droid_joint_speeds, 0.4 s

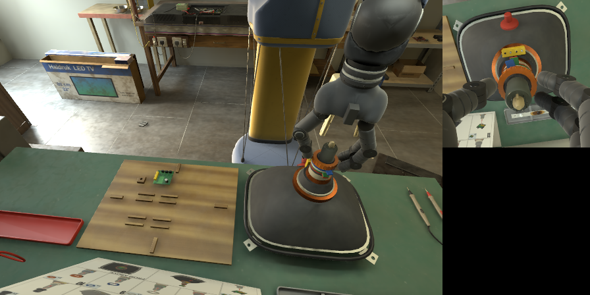R joints 107 18 -111 87 -75 18 80, 844 -31 265, -1 2 -100, 22 98 2, 52, tips 0 -37 176, 15 37 178, -15 36 178. Torso joints 717. Base. Camera 1207 -216 625, -71 -9 -70, -11 99 -1

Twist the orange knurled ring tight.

[0.13, -0.08, -0.25, -0.01, 0.19, 0.17, -1.81, 0.66, 0.000, 0.000, 0.000, 0.000, 0.000, 0.000, 0.000, 0.000, 0.000, 0.002, 0.000, 0.000, 0.000]
